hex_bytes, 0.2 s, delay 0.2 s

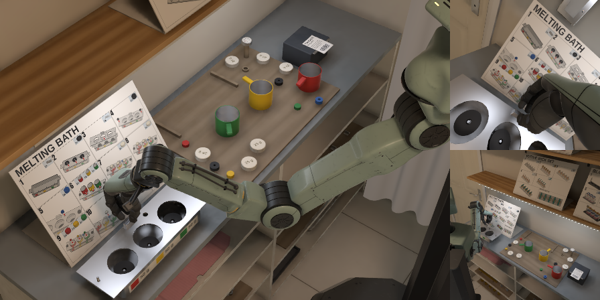R -246 1322 1034, 7 100 -5, -80 8 59, 10, tips 19 41 148, 31 70 149, 8 70 148, -14 51 67. Base. Camera 1422, 0 72 69, 100 0 0

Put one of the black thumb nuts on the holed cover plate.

8008007F3800800800C558008008008008008008007F980E8017F9827800800800
